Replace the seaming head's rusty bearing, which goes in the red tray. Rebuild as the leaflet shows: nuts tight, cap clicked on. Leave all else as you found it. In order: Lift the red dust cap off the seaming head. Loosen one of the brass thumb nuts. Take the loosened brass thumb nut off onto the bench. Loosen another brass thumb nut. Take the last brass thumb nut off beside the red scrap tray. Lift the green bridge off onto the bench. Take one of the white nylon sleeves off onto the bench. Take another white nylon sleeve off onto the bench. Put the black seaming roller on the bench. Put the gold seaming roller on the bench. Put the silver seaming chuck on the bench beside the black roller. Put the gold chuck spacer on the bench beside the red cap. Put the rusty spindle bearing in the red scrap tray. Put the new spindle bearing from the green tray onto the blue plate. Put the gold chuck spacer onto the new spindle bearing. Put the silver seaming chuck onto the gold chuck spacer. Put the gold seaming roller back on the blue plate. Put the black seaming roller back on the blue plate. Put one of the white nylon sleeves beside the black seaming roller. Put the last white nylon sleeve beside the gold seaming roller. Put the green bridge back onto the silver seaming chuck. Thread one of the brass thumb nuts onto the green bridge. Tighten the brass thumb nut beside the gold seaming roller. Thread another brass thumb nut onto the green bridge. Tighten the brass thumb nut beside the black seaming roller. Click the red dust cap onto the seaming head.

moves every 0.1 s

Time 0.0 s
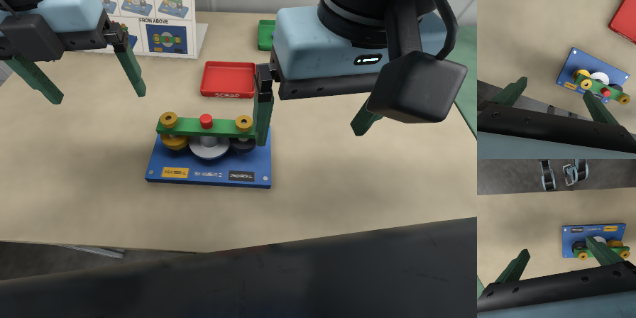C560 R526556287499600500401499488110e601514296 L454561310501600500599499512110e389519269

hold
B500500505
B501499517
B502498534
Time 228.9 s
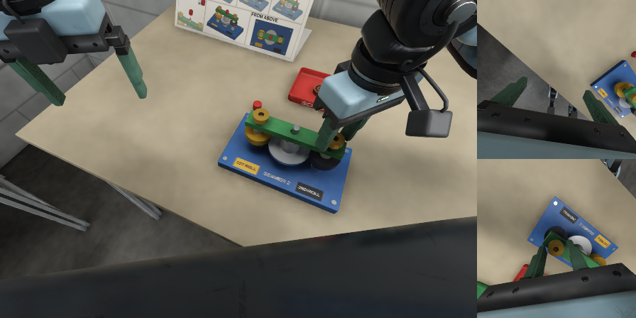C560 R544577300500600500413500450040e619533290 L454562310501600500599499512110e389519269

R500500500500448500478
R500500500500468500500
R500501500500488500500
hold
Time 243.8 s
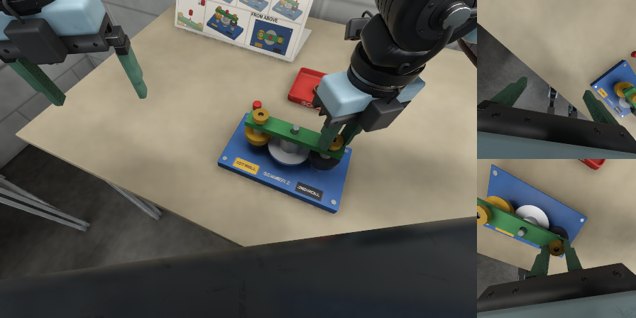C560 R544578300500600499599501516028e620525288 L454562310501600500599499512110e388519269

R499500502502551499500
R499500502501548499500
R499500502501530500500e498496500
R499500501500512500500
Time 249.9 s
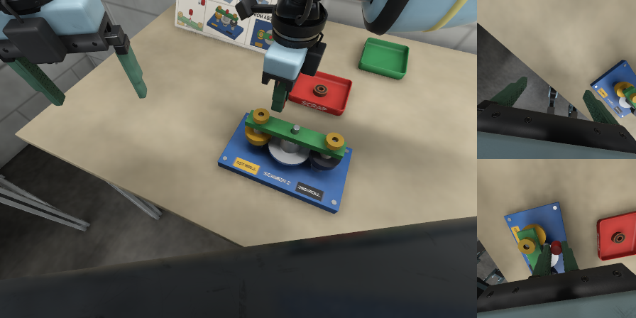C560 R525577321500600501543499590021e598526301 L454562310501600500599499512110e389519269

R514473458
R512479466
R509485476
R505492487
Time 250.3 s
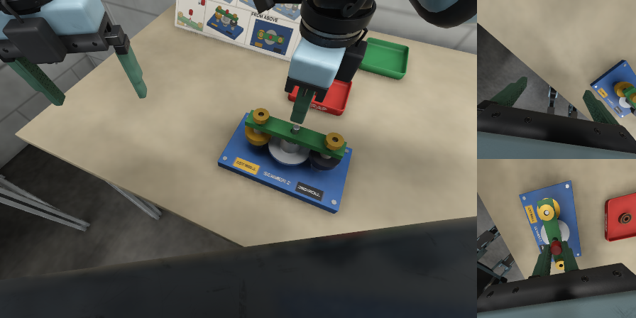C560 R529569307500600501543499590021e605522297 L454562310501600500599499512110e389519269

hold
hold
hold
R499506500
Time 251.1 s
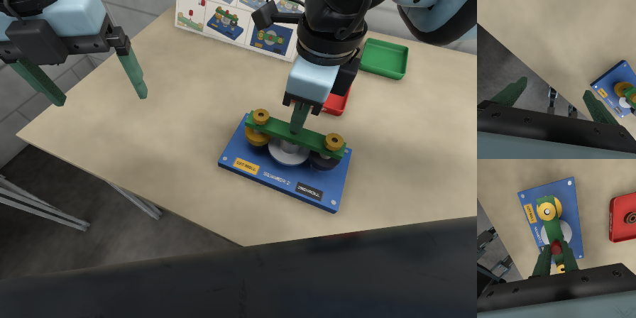C560 R529574307500600500543500590021e605523297 L454562310501600500599499512110e389519269

R500508500
R500508500
R500508500
R500511500
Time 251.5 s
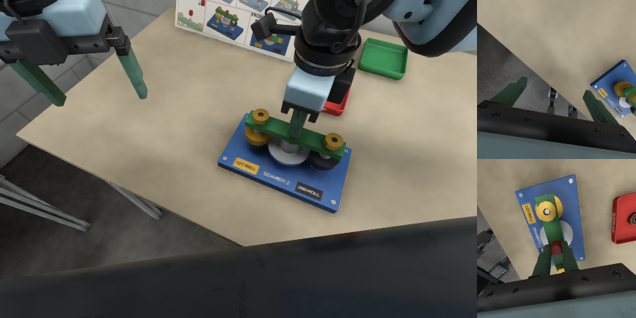C560 R529578307500600500543500590021e605525298 L454562310501600500599499512110e389519269

R499507501
R499506501
R499508501
hold
hold
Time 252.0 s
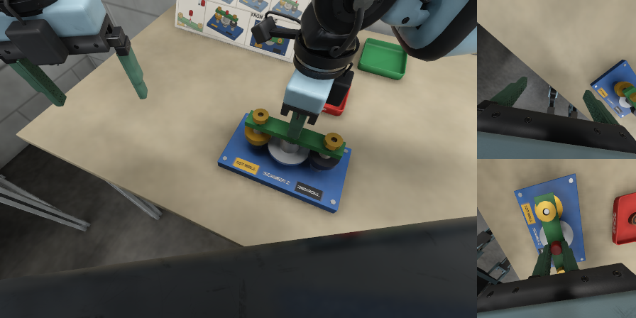C560 R529578307500600501543499590021e605526298 L454562310501600500599499512110e388519270

R499505501
R499502501
R499500501
R499498501
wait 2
R500500500500500500500
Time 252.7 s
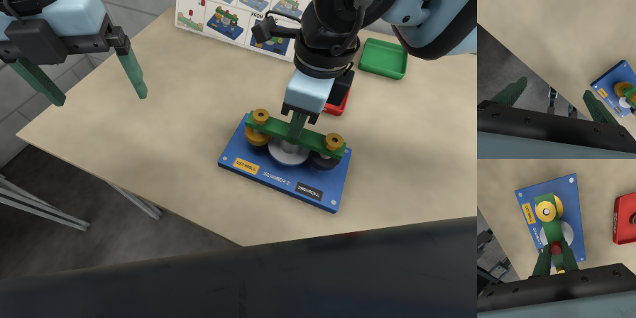C560 R529578307500600500543500590021e605526298 L454562310501600500599499512110e388519269

hold
hold
hold
R500500500500500500515
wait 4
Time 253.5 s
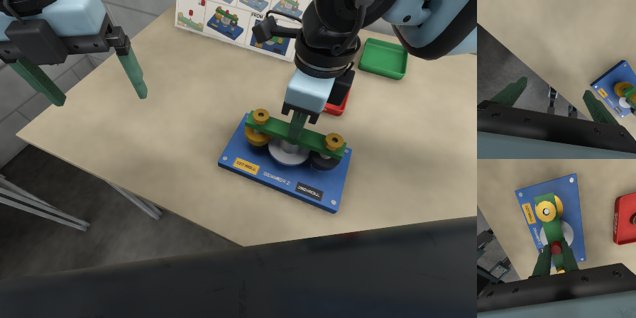C560 R530578307500600499543501590021e606526298 L454562310501600500599499512110e389519269

hold
hold
hold
R499495500
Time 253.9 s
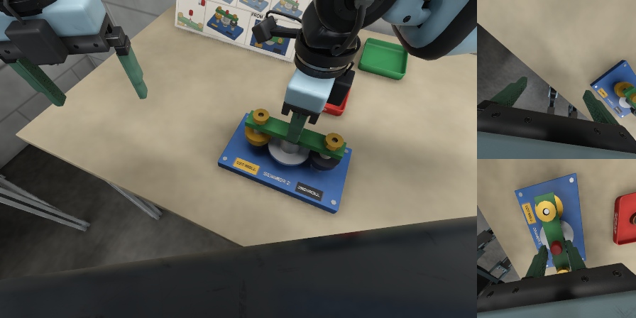C560 R530578307500600499543501590036e606526298 L454562310501600500599499512110e389519269

R499483501501500500500
R501473497
R504472485
R508477473
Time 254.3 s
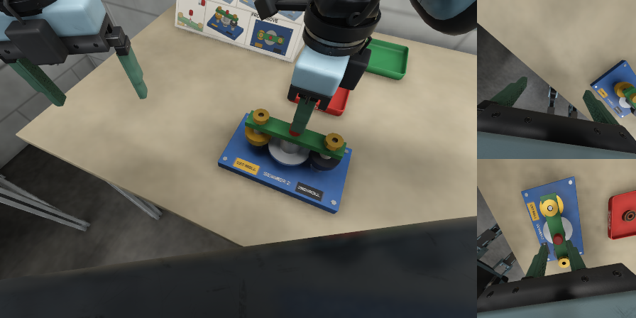C560 R530568304500600500542500591036e606521296 L454562310501600500599499512110e389519269

R511484463
R512489457e513488489
R513492454e513487488
R513495454e512489489
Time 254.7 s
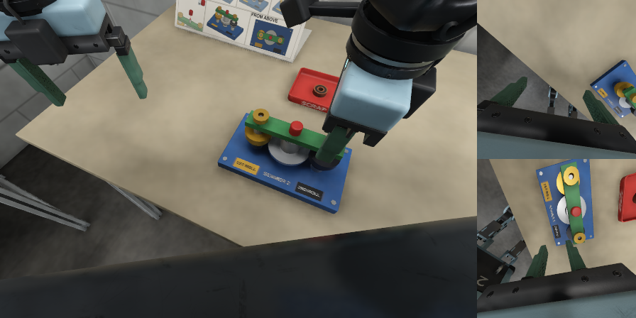C560 R535563286500600501543499591036e611516291 L454562310501600500599499512110e389519269

R513498456
R511499462
R506499479
hold
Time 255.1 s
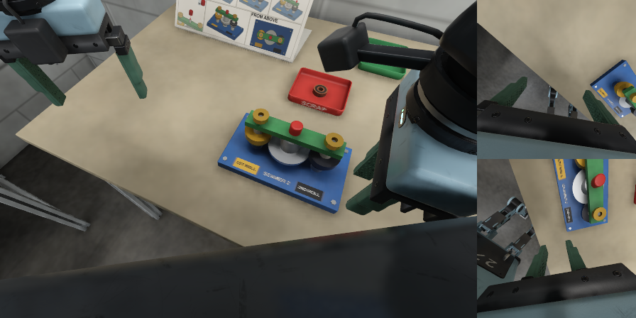C560 R540562271500600501543499590036e614513288 L454562310501600500599499512110e389519269

hold
R499500500499500500500
hold
hold
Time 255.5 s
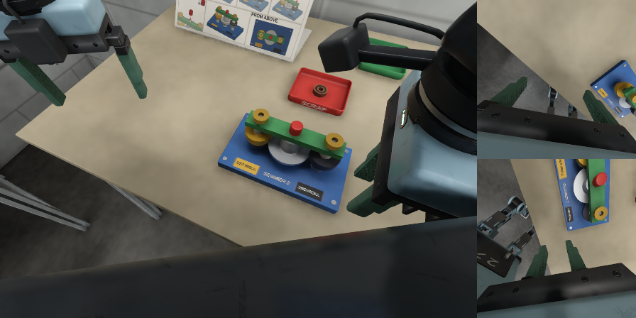C560 R539562271500600500543500590036e614513288 L454562310501600500599499512110e389519269

hold
hold
hold
hold
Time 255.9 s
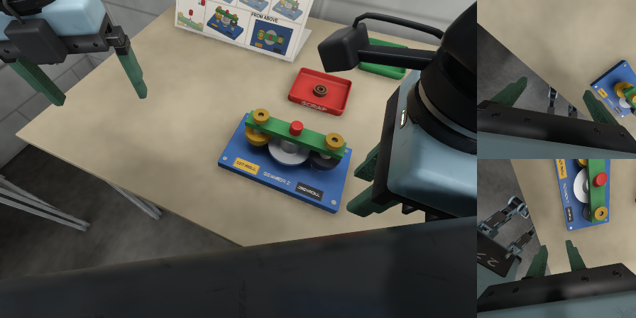C560 R539562271500600500543500590036e614513288 L454562310501600500599499512110e389519269

hold
hold
hold
hold
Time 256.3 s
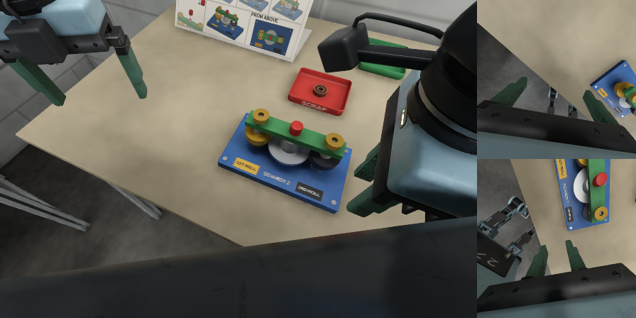C560 R539562271500600500543500590036e614513289 L454562310501600500599499512110e389519269

done
